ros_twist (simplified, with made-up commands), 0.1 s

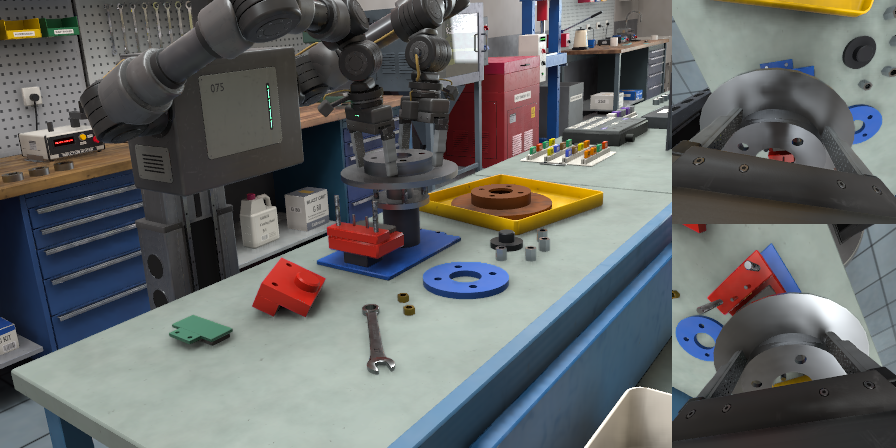R 405 99 184, 4 9 -100, -92 38 0, 110. L 446 199 185, -5 -13 -99, 93 -37 0, 110. Base. Camera 1210 -950 459, -63 72 -29, 76 64 -7

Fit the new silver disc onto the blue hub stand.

right_twist: {linear: {x: -0.004, y: 0.000, z: -0.009}, angular: {x: -0.05, y: -0.06, z: 0.00}}
right_gripper: {position: 0.110}
left_twist: {linear: {x: 0.006, y: -0.002, z: -0.003}, angular: {x: -0.11, y: 0.01, z: 0.00}}
left_gripper: {position: 0.110}
cmd_vel: {linear: {x: 0.000, y: 0.000}, angular: {z: 0.00}}
